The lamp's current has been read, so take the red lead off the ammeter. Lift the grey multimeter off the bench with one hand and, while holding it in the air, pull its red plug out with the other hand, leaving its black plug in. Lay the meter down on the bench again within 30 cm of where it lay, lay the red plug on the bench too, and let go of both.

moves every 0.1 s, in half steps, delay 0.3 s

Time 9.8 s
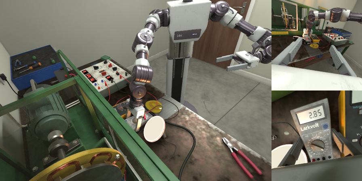C539 R477661379477596485446500584087e500572447 L597603417401508493493505600082e697606478

R540422526485492511500 L393538486489512485500
R556438527480484500500 L391540488489512485500
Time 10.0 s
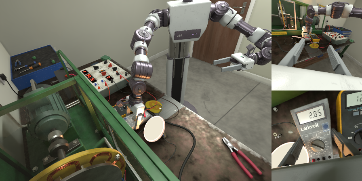C539 R478653379475596484446500584087e496566449 L587606415401512497498508600059e691606472

R564466526479476488500 L393540488491512485500
R564488522482472480500 L391540486491512485500
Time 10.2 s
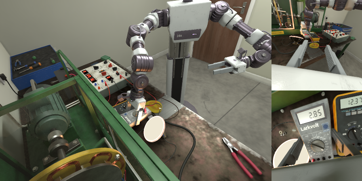C539 R481645381471593479445501583087e489560452 L576610413401517501503511599041e684606465

R563504520482470476500 L391540484491512485500
R563506518482470474500 L391540484489510485500
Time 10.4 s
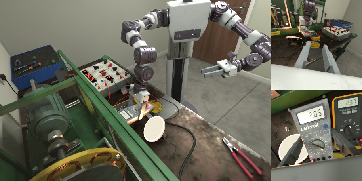C539 R485641383473592472441507580087e481558457 L569613412402521503506513599030e675605459

R565506520482468474500 L393540486489510485500
R564504522482468476500 L395540487491512485500
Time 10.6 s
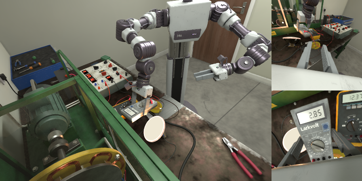C539 R491640385482592465434515574087e475559462 L558617411403525507511516598030e665603453

R562504522484470478500 L405536488491510485500
R555502519486474481500 L417530489493508487500
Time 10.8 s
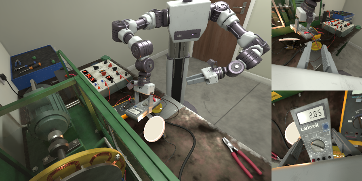C539 R497641386493590458429525566087e469561466 L547621409405530510516518597030e655600448

R543500514489480483500 L438524493493506491500
R531498509491486487500 L458514494495504493500
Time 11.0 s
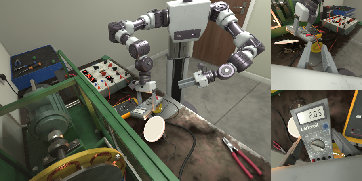C539 R503642388504588452425534556087e464563471 L537625408407535513521520596030e644596445

R517498508 L482506498
R510498505
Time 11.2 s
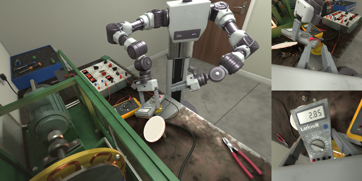C539 R507642389513585449423541549087e462565474 L529628407409539515525521595030e635593443

L504498502500500500500
R504498502
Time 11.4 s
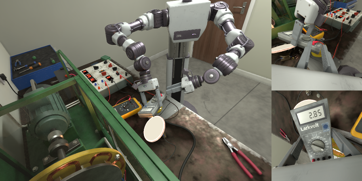C539 R510642390519583448423545544087e461566475 L525630406410541516526522594030e631591443

Re505494492 L502498504
hold
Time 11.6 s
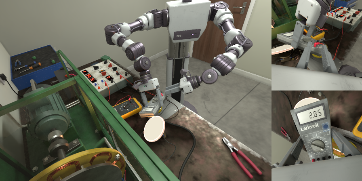C539 R510642390519583447423546544087e460566475 L525630406410541515526522594030e631591443

hold
hold
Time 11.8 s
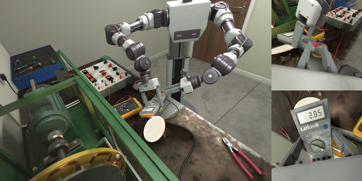C539 R510642390519583447423546544087e461566475 L525630406410541516527522594030e630591443

hold
hold
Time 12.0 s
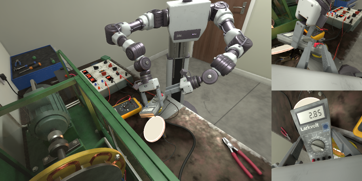C539 R510642390519583447423546544087e461565475 L525630406410541516527522594030e631591443

R504498502 L503496506
R506498503 L505496507
L505496507
hold
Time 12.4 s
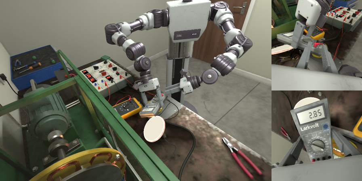C539 R510642390519583447423546544087e461565475 L525630406410541516527522594030e631591443

R504496502
hold
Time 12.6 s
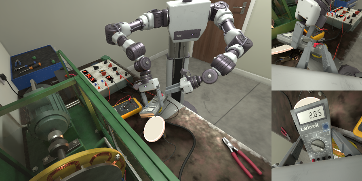C539 R511642390519583447423546544087e461565475 L525630406410541516526522594030e631592443

L500498504
L491504507502502504500
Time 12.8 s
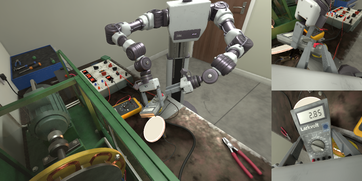C539 R511642390519583447423546544087e461565475 L525630406410541516526522594030e631592443

L479512510501502506500
L467520513501502508500
L461522513501502510500
